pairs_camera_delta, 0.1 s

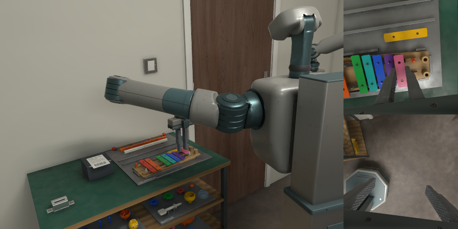R 711 -65 1382, 6 95 30, 96 -13 23, 128. L 53 169 1332, 5 95 30, 84 -20 51, 23. Base. Camera 1421, -6 -95 -30

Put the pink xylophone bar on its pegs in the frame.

R: position x=+0 y=+0 z=+0 rotation rx=+0.1 ry=+0.0 rz=+0.0 | L: position x=+2 y=+2 z=+0 rotation rx=-0.1 ry=+0.1 rz=-0.4 grip=-23 | base forward=+0 left=+0 turn_left=+0.0
